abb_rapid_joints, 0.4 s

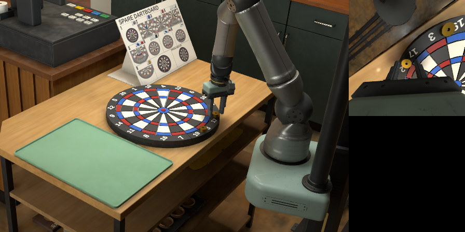R joints -8 28 -53 136 43 33 149, 311 -215 53, 0 0 -100, 75 67 0, 39. Torso joints 488. Base. Camera 76 1518 1029, 19 -84 -50, -96 -26 7
MoveAbsJ [-8.0,28.5,-52.6,136.0,43.2,33.4,149.3], vmax, fine, tool0;
g_MoveTo 39.3;
Set_torso [487.8];
Set_base [0.0,0.0,0.0];

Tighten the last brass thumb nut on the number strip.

MoveAbsJ [-14.4,22.7,-59.5,134.9,32.9,37.7,150.0], vmax, fine, tool0;
Set_base [-0.1,-0.2,0.0];
